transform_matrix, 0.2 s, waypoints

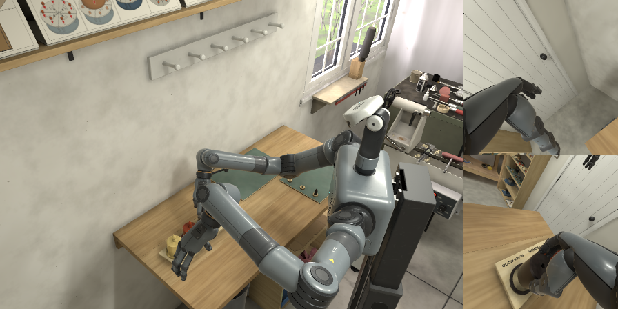R 607 -92 990, 0 0 -100, -7 100 0, 51, tips 15 13 123, 27 80 125, 6 80 125, -14 43 56. L 507 339 1230, 0 -1 -100, -56 -83 1, 96, tips 17 13 122, 29 -106 123, 6 -107 125, -18 -107 121. Camera 236 1042 2169, 18 -78 -60, -97 -24 2
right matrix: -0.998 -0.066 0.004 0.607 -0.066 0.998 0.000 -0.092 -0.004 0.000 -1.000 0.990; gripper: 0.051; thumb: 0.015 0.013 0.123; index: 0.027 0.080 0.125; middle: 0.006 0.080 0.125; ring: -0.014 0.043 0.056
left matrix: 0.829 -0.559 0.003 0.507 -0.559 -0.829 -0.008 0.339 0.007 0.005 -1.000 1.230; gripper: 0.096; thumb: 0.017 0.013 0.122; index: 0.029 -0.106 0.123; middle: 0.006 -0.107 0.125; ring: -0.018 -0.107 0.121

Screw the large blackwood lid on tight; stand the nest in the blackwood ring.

right matrix: -0.998 -0.066 0.004 0.608 -0.066 0.998 0.000 -0.092 -0.004 0.000 -1.000 0.977; gripper: 0.036; thumb: 0.019 0.052 0.113; index: 0.026 0.060 0.121; middle: 0.006 0.061 0.119; ring: -0.013 0.042 0.056
